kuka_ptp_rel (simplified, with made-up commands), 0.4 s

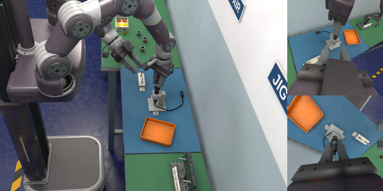R joints -19 33 27 86 0 34 -22, 463 -50 150, 0 0 -100, -65 76 0, 21. L joints -22 14 55 123 -13 -66 -3, 374 16 176, 66 -48 -58, -60 -80 0, 39. Torso joints 775. Base. Camera 216 -978 1077, 14 67 -73, 99 -11 9

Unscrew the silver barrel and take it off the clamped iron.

R: PTP_REL {A1 0.03, A2 -0.13, A3 0.05, A4 0.03, A5 0.20, A6 -0.02, A7 -48.18}
R: GRIP(0.5)
